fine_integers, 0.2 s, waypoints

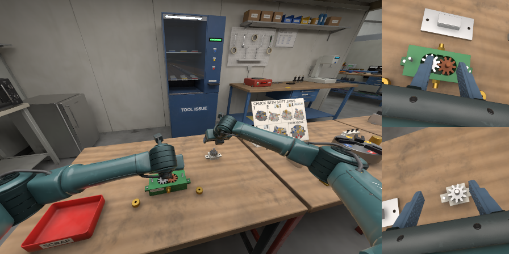R 650 -252 127, 65 -3 -76, -4 -100 0, 75. L 503 -8 129, 64 -2 -77, -4 -100 -1, 40. Base. Camera 118 -20 506, 87 -18 -46, -21 -98 0
65018,-25156,12679,29342,-648,10802,7525,50338,-789,12942,29486,-642,10672,4011,0,0,0

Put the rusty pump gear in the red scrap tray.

65255,-26739,10414,29287,-847,10785,3975,50998,-1969,10480,29568,-313,10585,3036,-21,7,1
